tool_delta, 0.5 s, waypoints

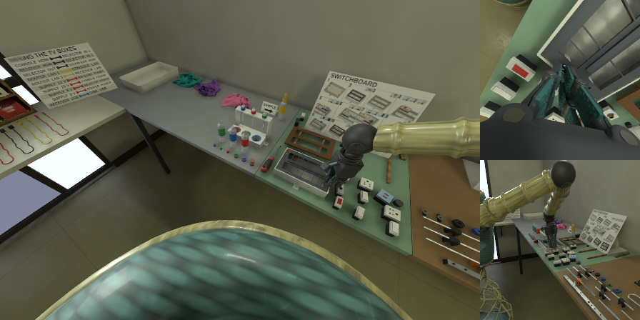R 370 543 333, 13 99 -1, 11 -1 99, 8. Base. Camera 602, 0 77 63, 100 0 0

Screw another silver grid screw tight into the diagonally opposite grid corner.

R501494500506500537492
